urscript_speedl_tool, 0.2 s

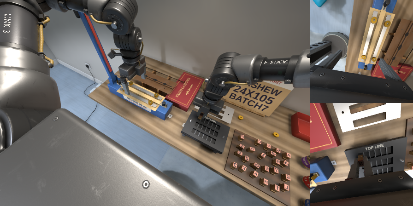R 227 528 328, 0 100 0, 85 0 -53, 14. L -88 412 422, 0 100 0, 53 0 85, 110. Base. Camera 621, 0 80 60, 100 0 0

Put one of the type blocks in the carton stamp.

speedl(in_tool([0.001, -0.001, 0.053, 0.00, 0.00, 0.00]), a=5) # right
rq_move(254) # right
speedl(in_tool([0.000, 0.000, 0.000, 0.00, 0.00, 0.00]), a=5) # left
rq_move(0) # left
set_base([0.000, 0.000, 0.00])
